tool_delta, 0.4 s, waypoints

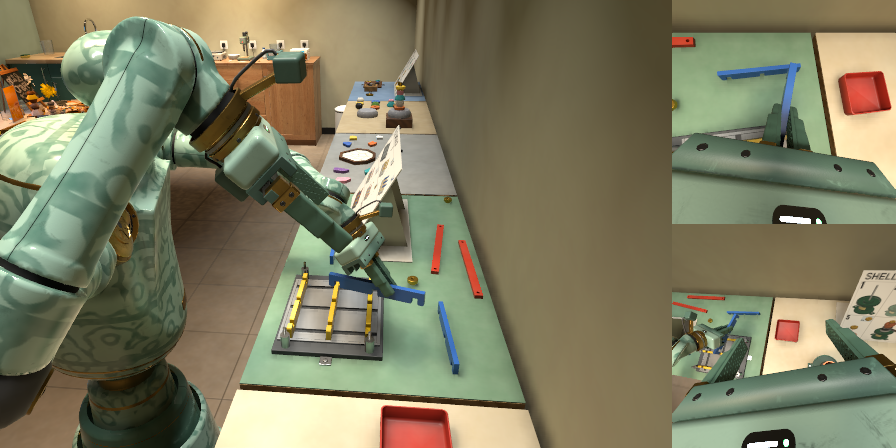R -15 210 445, 67 73 12, 20 -2 -98, 110. L 94 511 739, 56 79 -25, -40 0 -92, 9. Base. Camera 652, -1 45 89, 100 2 0

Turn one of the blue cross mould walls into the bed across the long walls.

R500501500500500500500 L500500500500500500491 B457508623
